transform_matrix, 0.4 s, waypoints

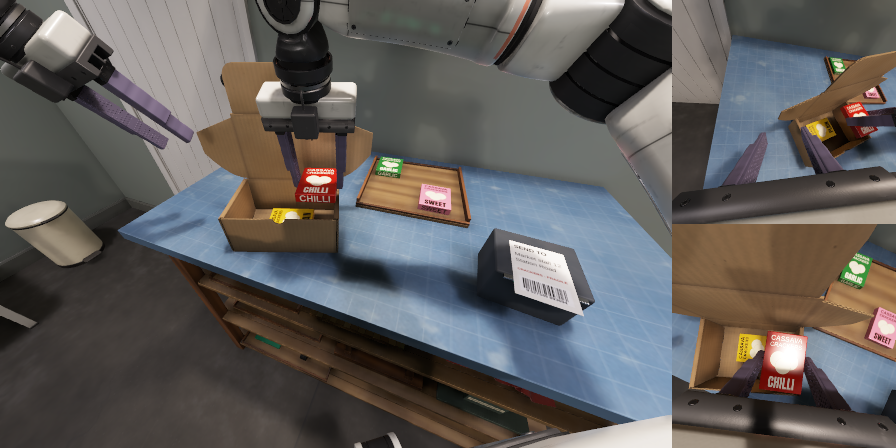R 530 -68 132, 26 -8 -96, -29 -96 1, 72. L 614 184 204, 34 -46 -82, -47 -84 28, 62. Base. Head -13 41. Camera 152 -18 353, 73 -16 -66, -22 -98 0
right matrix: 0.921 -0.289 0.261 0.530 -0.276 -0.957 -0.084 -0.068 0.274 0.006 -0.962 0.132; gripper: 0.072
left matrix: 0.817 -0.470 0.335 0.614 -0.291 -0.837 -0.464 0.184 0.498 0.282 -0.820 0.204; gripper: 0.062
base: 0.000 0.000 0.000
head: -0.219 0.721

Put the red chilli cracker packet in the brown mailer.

right matrix: 0.934 -0.235 0.268 0.557 -0.227 -0.972 -0.058 -0.004 0.275 -0.007 -0.962 0.091; gripper: 0.067
left matrix: 0.817 -0.470 0.335 0.614 -0.291 -0.836 -0.465 0.184 0.499 0.283 -0.819 0.204
